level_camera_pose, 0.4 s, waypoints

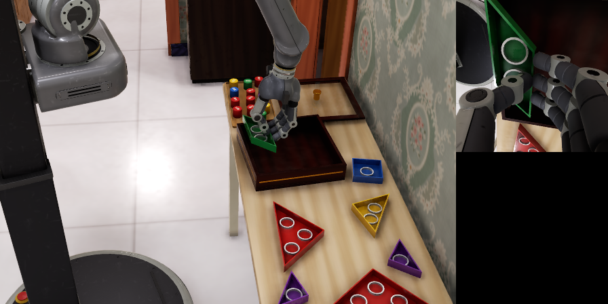R 119 1028 1475, -15 99 -3, 97 16 20, 0, tips 0 -11 175, 30 9 178, 0 9 178, -30 9 178. Base. Camera 1814, 0 60 80, 100 0 0
R530757619485599497597516520000t500500500i500500500m500500500r500500500 B500500500

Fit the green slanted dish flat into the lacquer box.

R530761619485599497597515520000t500527484i500484493m500484493r500484493
